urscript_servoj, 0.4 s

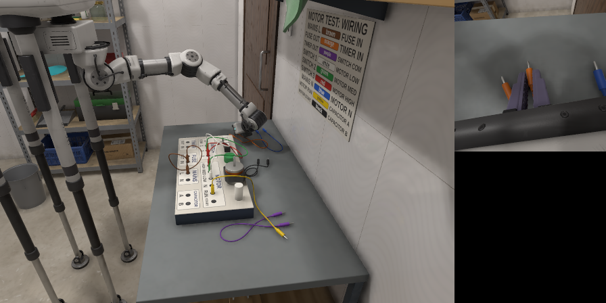R joints -24 94 131 70 -82 -101 28, 786 136 19, -23 77 -59, 96 29 1, 9. Torso joints 673. Base. Camera 595 -1120 636, 9 86 -50, 99 -11 -1
servoj([-0.4144, 1.6321, 2.2781, 1.2137, -1.4308, -1.7548, 0.4878])
rq_move(234)
set_torso([0.673])
set_base([0.000, 0.000, 0.0000])

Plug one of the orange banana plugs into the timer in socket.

servoj([-0.4732, 1.7148, 2.2183, 1.3141, -1.4546, -1.7805, 0.4988])
rq_move(255)
